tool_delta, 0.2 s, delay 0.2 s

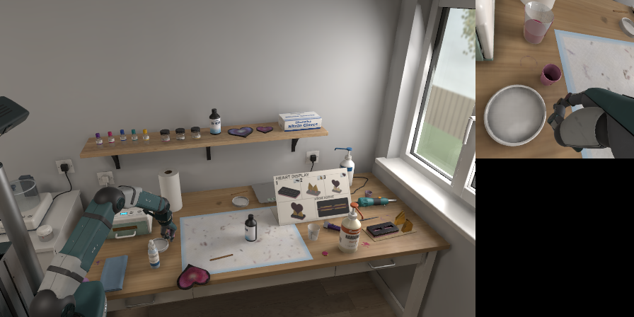R -372 1066 1250, -31 90 -31, 52 44 73, 0, tips 32 78 94, 29 110 122, 5 41 64. Base. Camera 1121, -1 45 89, 100 2 0

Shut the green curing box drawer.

R512494523500499497500t500500500i500500500m500500500 B500500500
